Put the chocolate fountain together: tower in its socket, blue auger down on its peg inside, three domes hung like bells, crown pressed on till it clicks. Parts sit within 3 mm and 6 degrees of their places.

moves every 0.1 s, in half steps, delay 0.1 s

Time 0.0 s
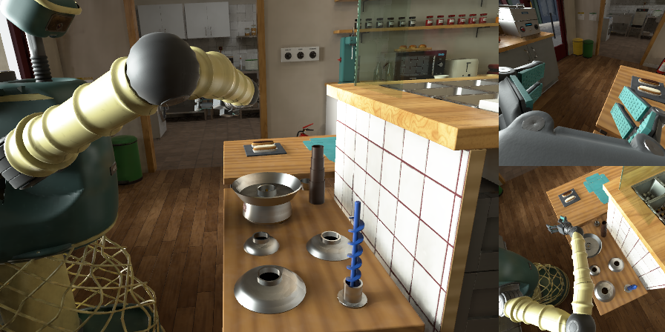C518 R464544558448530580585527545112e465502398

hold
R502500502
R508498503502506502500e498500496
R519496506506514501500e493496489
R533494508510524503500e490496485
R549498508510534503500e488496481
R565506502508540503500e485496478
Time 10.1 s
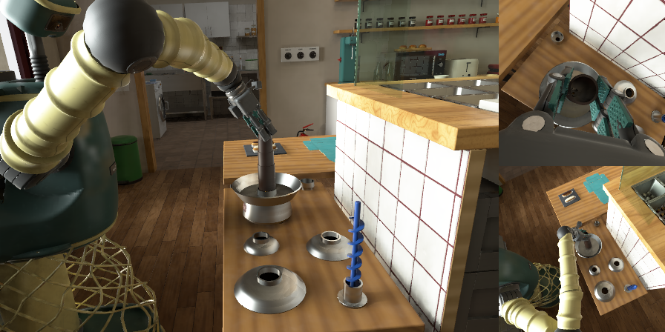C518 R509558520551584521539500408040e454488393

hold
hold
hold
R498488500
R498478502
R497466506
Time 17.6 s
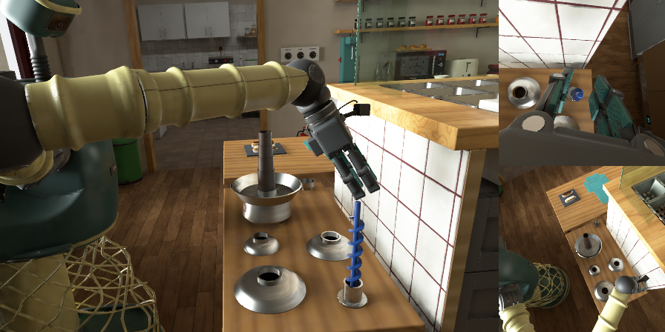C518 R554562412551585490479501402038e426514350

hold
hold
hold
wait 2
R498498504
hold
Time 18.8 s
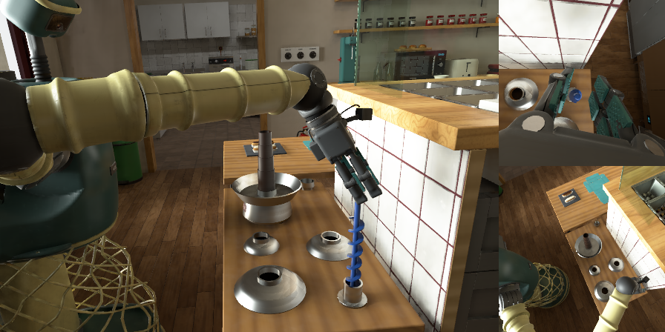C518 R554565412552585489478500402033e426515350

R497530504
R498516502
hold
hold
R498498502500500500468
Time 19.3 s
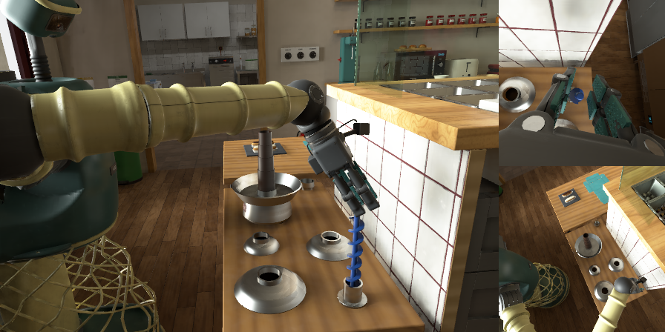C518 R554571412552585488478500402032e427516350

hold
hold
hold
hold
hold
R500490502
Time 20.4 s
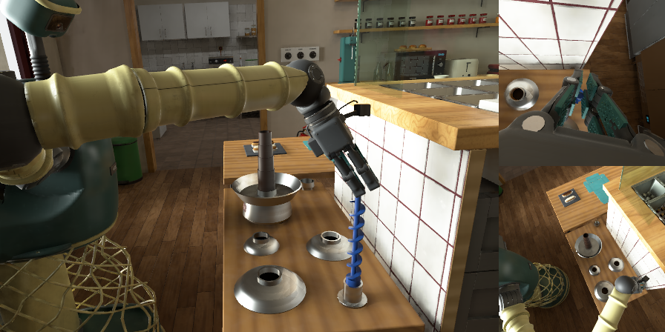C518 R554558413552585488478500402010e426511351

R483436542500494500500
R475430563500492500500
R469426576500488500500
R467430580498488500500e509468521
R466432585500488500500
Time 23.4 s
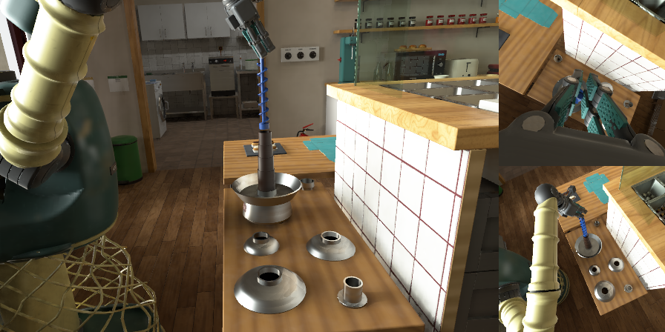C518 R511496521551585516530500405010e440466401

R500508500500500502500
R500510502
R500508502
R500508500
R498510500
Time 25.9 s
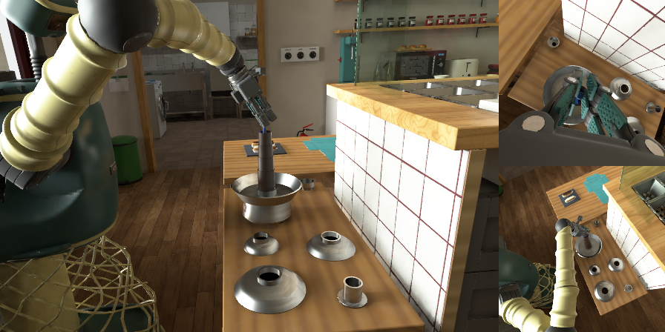C518 R511549521550585516530500405010e451480397

hold
hold
R500498500500516502500
R500500500500532502500
R498500502500538502500
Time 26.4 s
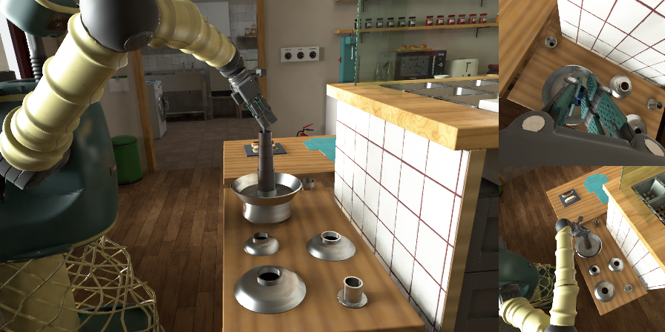C518 R511549521551585511520500402010e451478401

R498498500500538500500
R498500498500538500500
R498500498502536500500
R500500502500488502500
hold
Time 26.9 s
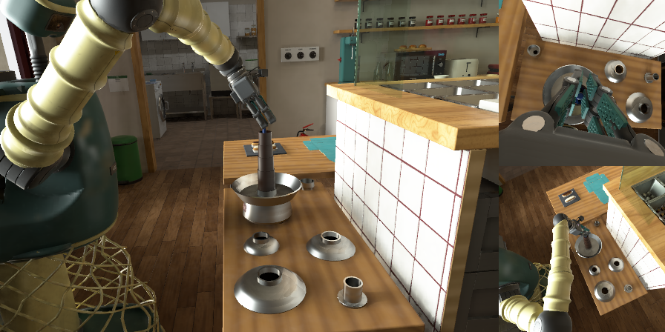C518 R511549521552585499499499400010e451473408

hold
hold
hold
R498498502500488500500
R500500500502478500500
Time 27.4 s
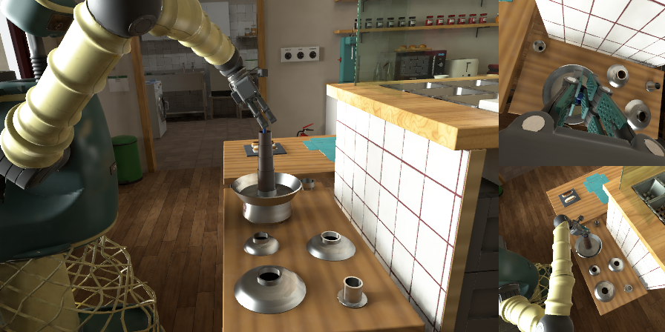C518 R511549521552586504508500400010e451475405

R500504500502474500500
R500508502500474500500
R498510502500484500500
R500510500
hold
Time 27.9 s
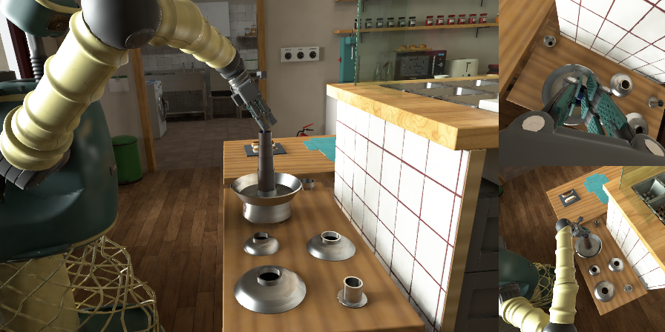C518 R511551521550586513524500403010e452479400

hold
R498500502500500498500
hold
R500500500
hold
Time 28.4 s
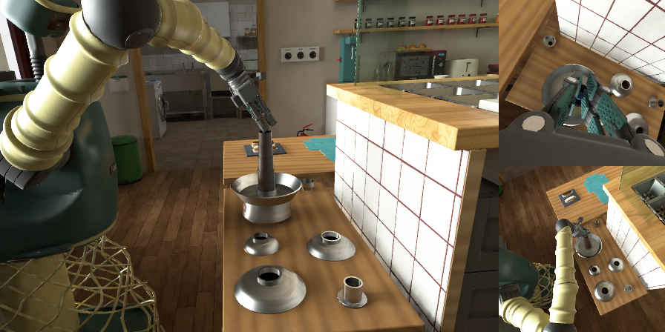C518 R511551521551585513524500403010e452479400

hold
R500500500500500500525
R500500502
hold
hold
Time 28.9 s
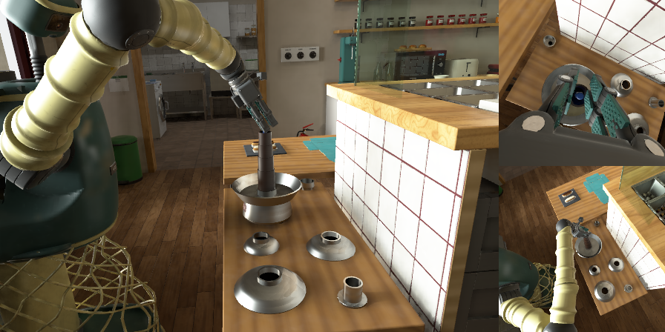C518 R511551521550585513524500403033e452479400

hold
hold
R500490500
R500474498500500498500
R498464484500502498500
R496464464502504496500
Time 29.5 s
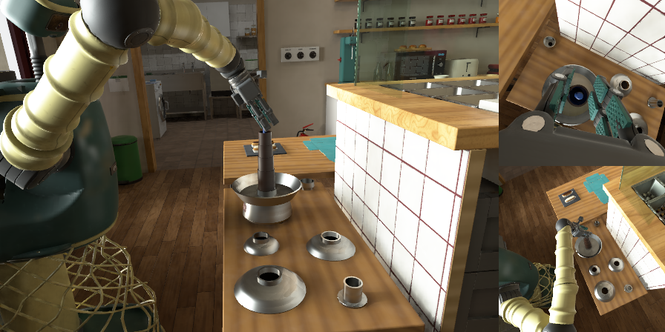C518 R511548520551585513524500403036e450478398

R497478438501508492500
R498498414501512490500e463518428
R496518402503514490507
R498532400503514490500
R498542402501514490513
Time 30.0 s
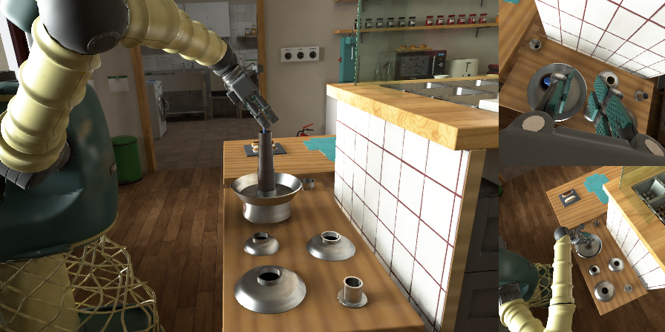C518 R510547500559580509515501401043e440483379

R499548405499514490500
R499554407499514490506
R497558410499514492500
R497562412499514492505e471562439
R498564414499514492500
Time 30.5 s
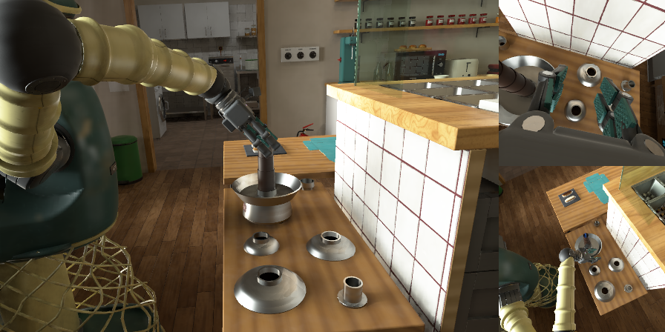C518 R510561474566575502503500400060e430497361

R500566413499514492506
R498564418499512492500
R498568418499512492505
R498570420497512494500
R498574420497512494505
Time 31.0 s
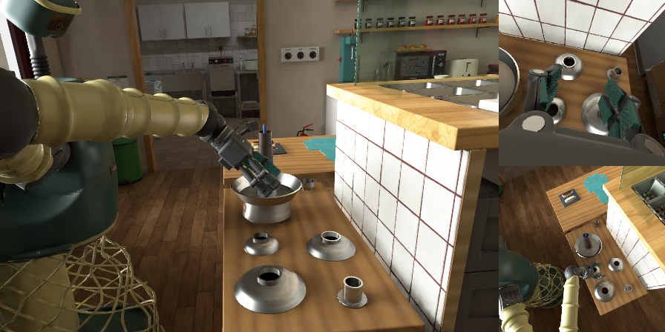C518 R509579451571570494491500400074e420515346

R499574424499510494500
R499576426499510494500
R500576430499510492500
R498580436497508494500
R497578444498506496500
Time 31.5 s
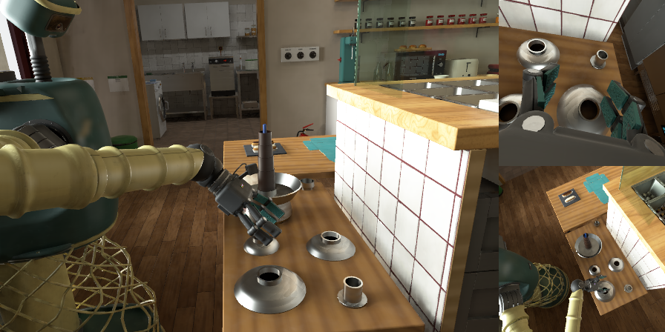C518 R509600431574566487482500402080e410532337

R497564460500506496500
R499548478
R499528494
R500510500
hold
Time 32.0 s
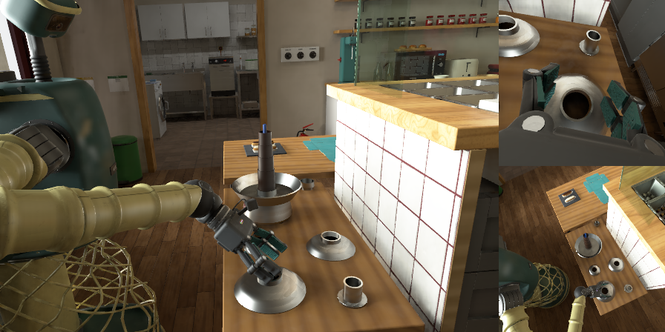C518 R509613424575564484479500402080e408537335

hold
hold
R494506503498500500503
R490512503498500500494
R492516501
R496514500
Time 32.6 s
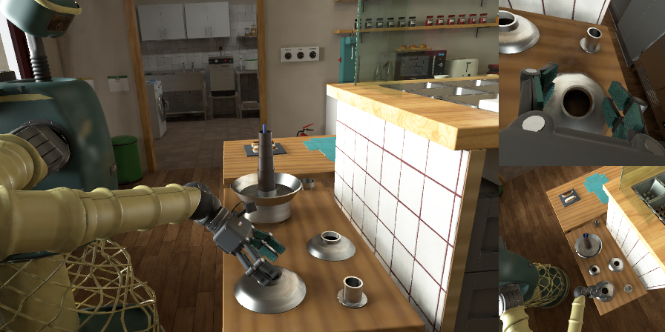C518 R508615424575564484479500402082e408538335

R498508500
hold
hold
R498500502500500500474
hold
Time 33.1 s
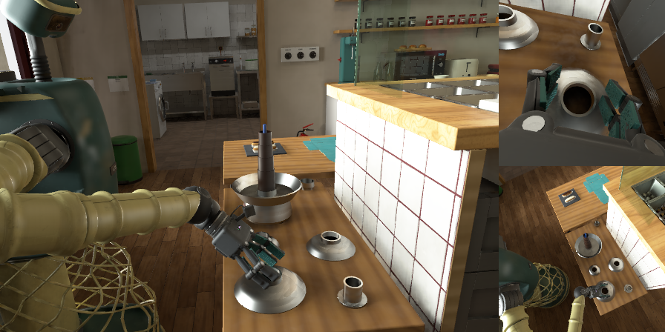C518 R508617424575564484479500402073e409538335

hold
hold
R500496500
R500482502
R501462506
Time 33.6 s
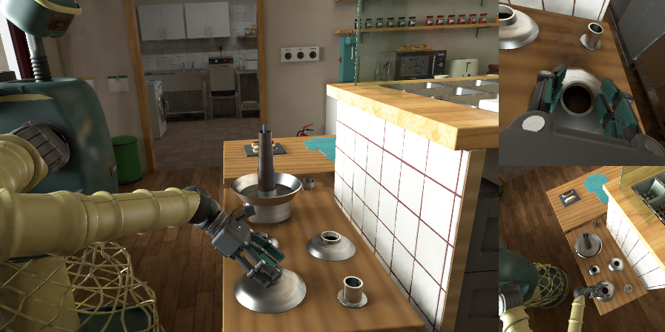C518 R508616424575564484479500402059e408538335

R500436516500498500500
R499418528500496500500
R501406542500494500500
R502406552500492500500
R503408558500492500500e527454521
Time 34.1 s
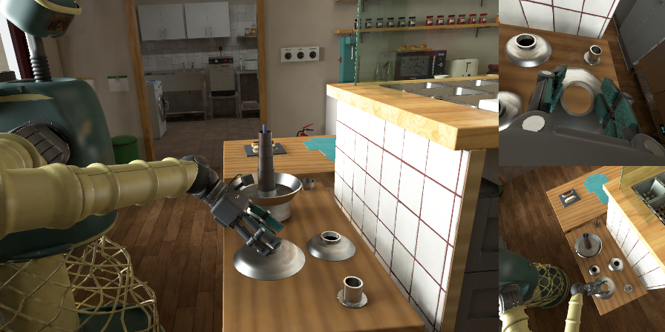C518 R508597431575564487483500401059e408533336

R501410562500492500500
R502414566500490500500
R502414570500488498500
R503418572500488498500
R501420572500490500500
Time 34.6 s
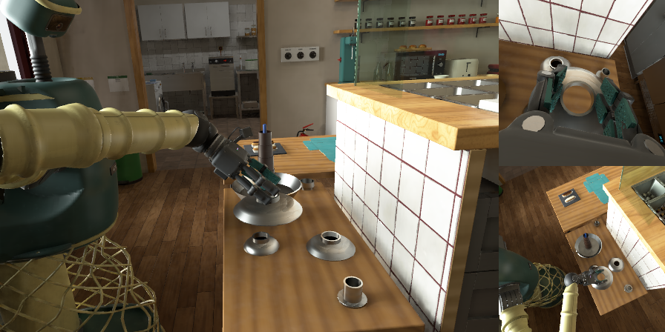C518 R508571450576564494493500400059e417514345

R503420574500490500500
R503420578500488500500
R501422578500488500500
R502426580500488500500
R502428582500488498500
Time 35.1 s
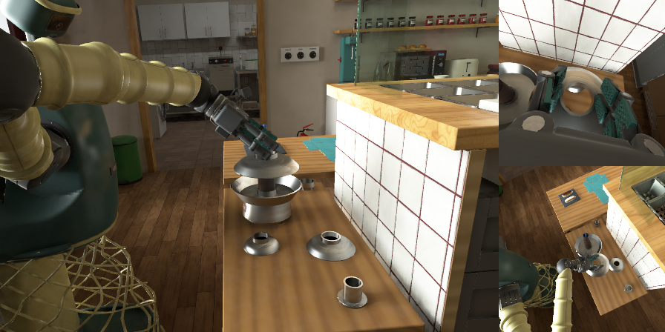C518 R509551470576565502503499400059e425496358

R502432584500486500500e528450551
R503438588502486500500
R503444592502486500500
R502458598500484498500
R500474605500484498500
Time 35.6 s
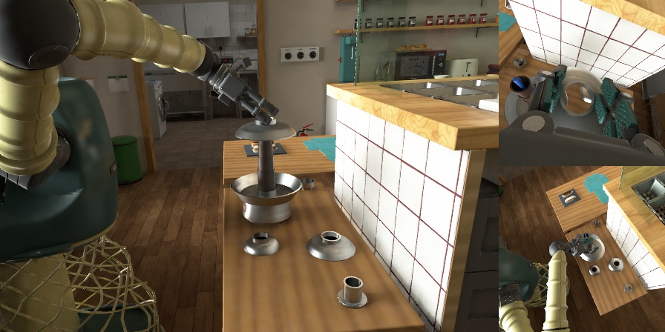C518 R510535494576564511515499401059e433482374

R500502605500484500500
R502526598502482500500
R502538584502484500500
R502542564502488500500e544512545
R501538540500492500500
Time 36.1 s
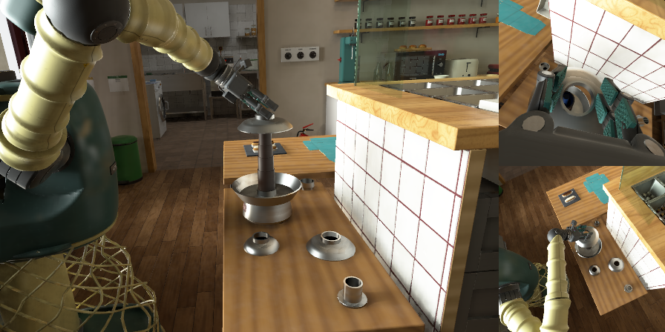C518 R510540517574564521527500404059e443477389

R500534518
R498530504
R498530500
R500518500
R500506500
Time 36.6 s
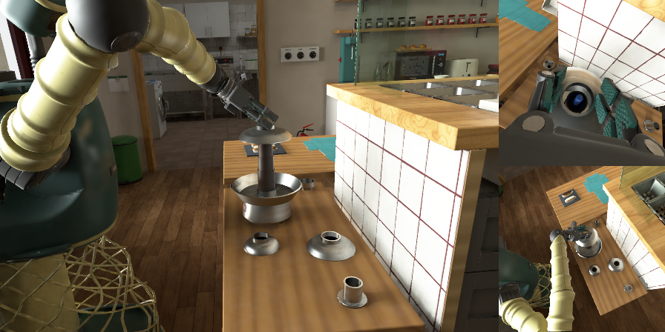C518 R510549521573564523530499405059e449480394

hold
hold
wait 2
R498500498
hold
hold
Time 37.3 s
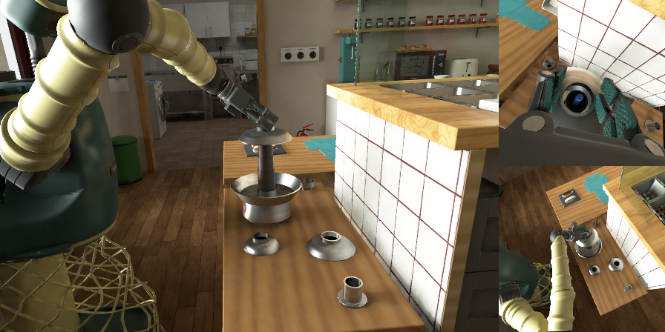C518 R510549521573564522530499405059e449481394

hold
R498512500
R498526500
R500544500
R500556502
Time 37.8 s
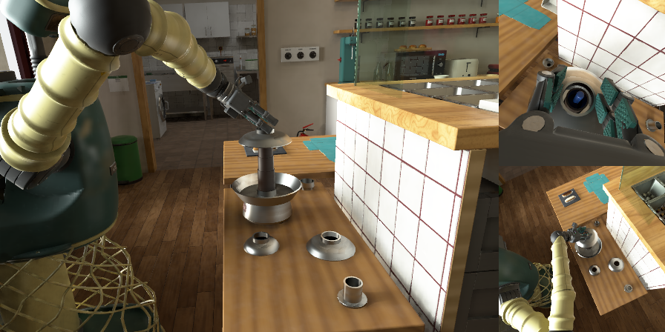C518 R510553521573564522530499405059e451483394

R498562502
R498562500
R498546500
R498530500
R498514500
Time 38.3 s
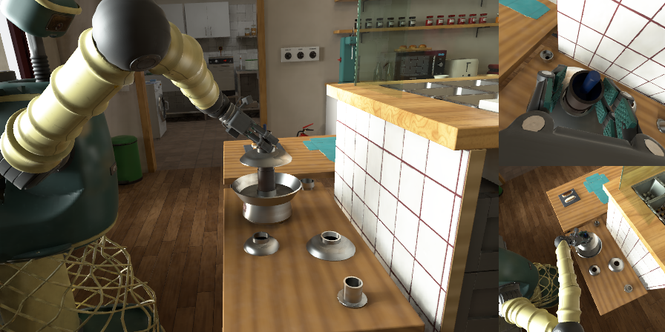C518 R510568521573564523530499405059e456489396

hold
hold
hold
R500500500
R500506500
R500510500
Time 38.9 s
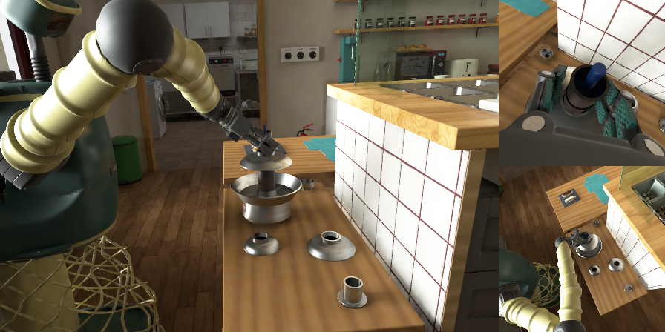C518 R510570521573564522530499405059e457489396

R498510502
R498508502
R500508500
R500508500
R500510500
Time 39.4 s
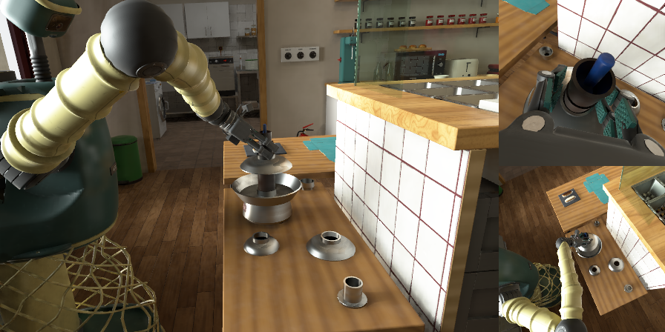C518 R510573521573564523530499405059e458491397

R498510500
R498510500
R500508500
R500510502
R500510502
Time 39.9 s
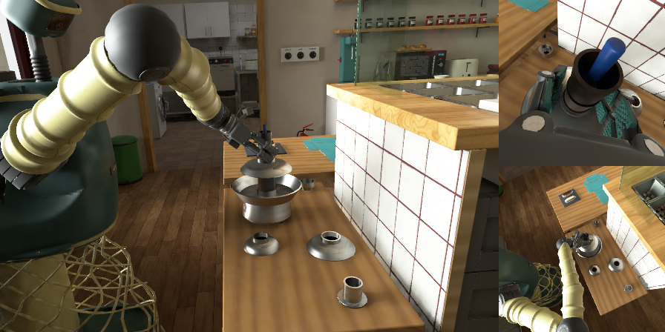C518 R510576521573565523530499405059e459492397

R500510500
R500508500
R498508500
R498510500
R500510500
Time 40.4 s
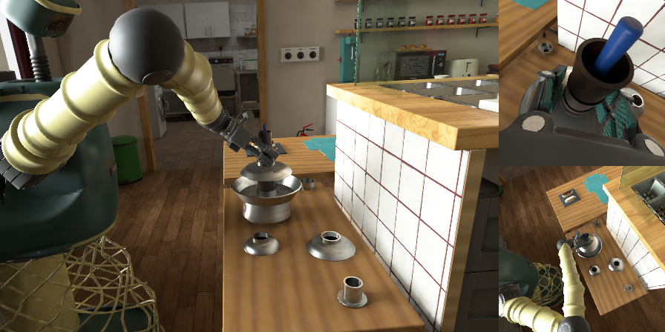C518 R510578521573564523530499405059e461494398

R500510500
R500510500
R498510500
R498510500
R500506502
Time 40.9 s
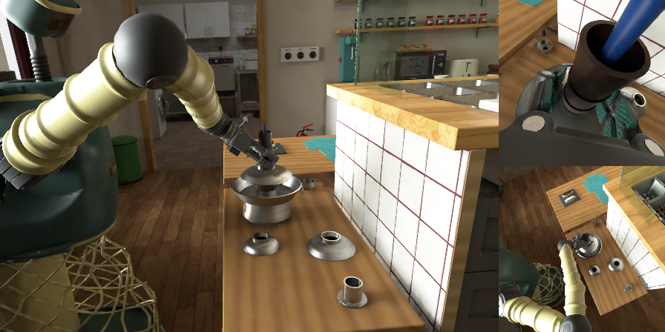C518 R510582521573565522530499405059e462495398

R500502502e505512495
Re503510496
R500500500
hold
hold
hold
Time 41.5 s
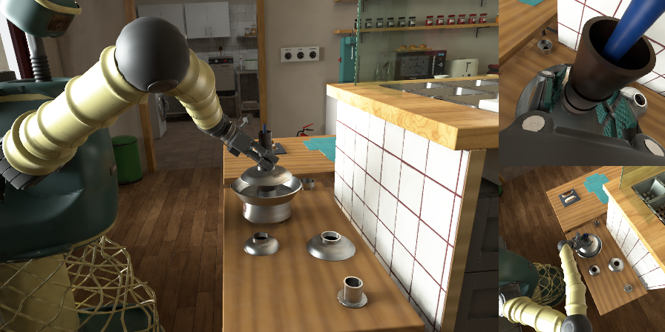C518 R510582521573564523530499405059e462497398

hold
hold
R500500500500500500521
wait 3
R498498500
R485496496
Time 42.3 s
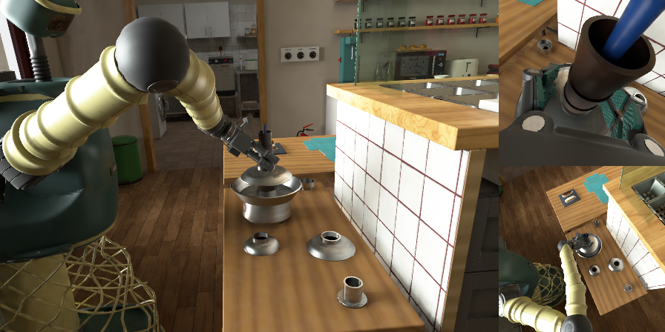C518 R510582521573564523530499405080e462497398

R471490489
R451482478500498500500
R439478463500498502500
R451482441498498504500
R475488424497500506503
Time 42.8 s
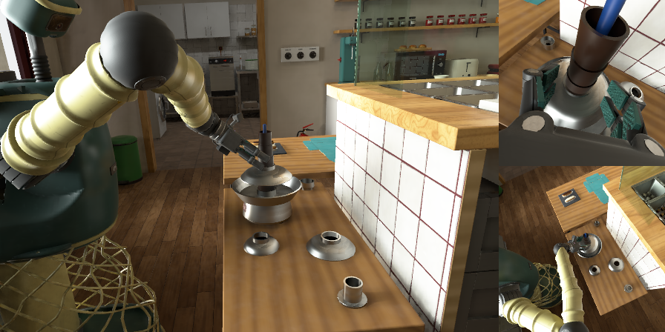C518 R499578514572565524531500405080e454494388

R510500414497504508503
R538512413499506510496
R561524418497508508500
R572530429497510506500
R579536438499512506500
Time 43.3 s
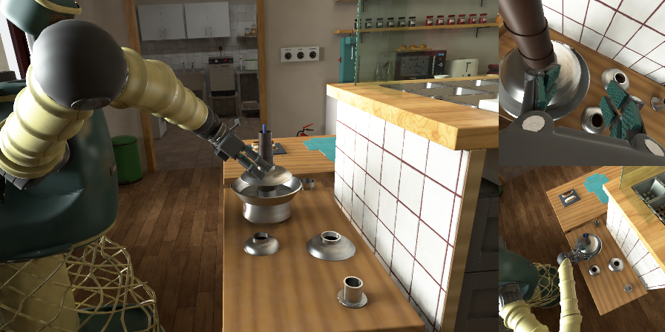C518 R507581492568570519527500404077e443501370

R582540444499512506500
R582544448498512504500
R583548452498512504500
R581550456498510504503
R582552460498510504503
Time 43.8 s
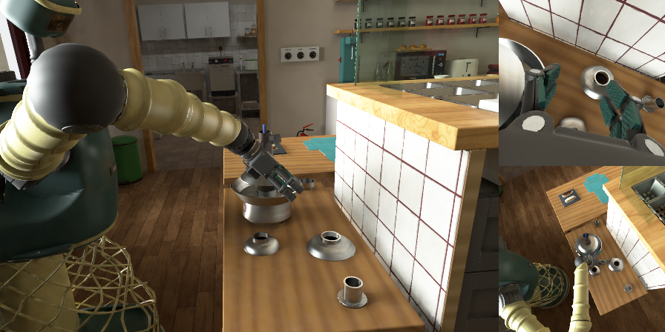C518 R529592478566574511517500401077e446508368

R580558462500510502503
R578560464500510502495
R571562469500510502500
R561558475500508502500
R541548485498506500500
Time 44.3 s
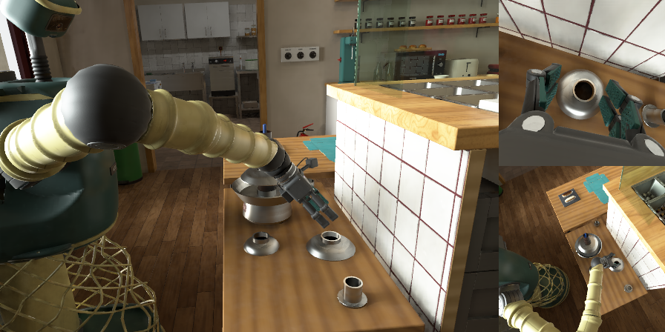C518 R549608468564576506508501400075e454515373

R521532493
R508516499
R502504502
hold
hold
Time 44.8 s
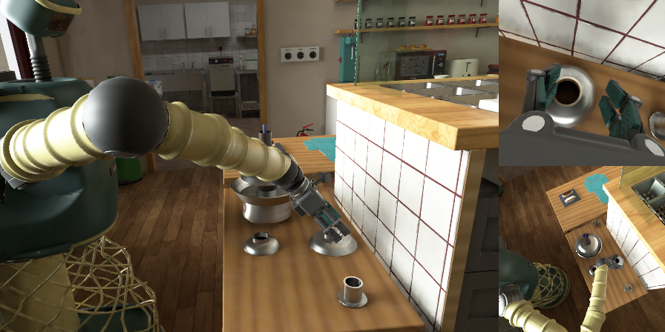C518 R554615466564576504506500400075e456517375

hold
hold
R504494514
R509488527500498502500
R517482542500496502500
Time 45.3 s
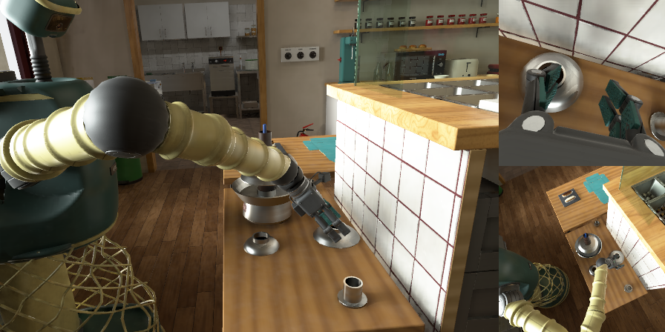C518 R555614468564576504506500400075e457516377

R522480552500496502500
R522490552500494500500
R519502542500492500500
R511510523500494498500
R503514512502496498500
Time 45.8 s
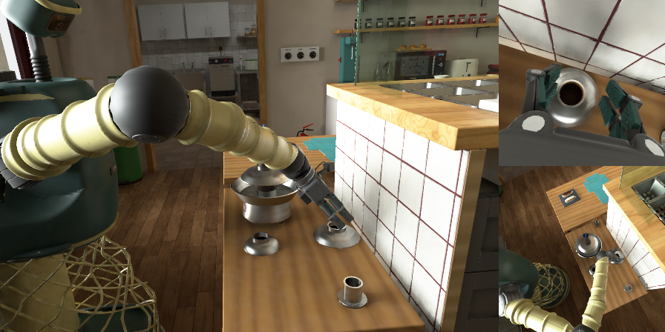C518 R560612479563577507511500401075e463514385

hold
R500502500
hold
hold
R502508504498500500503
R503516508498500500493
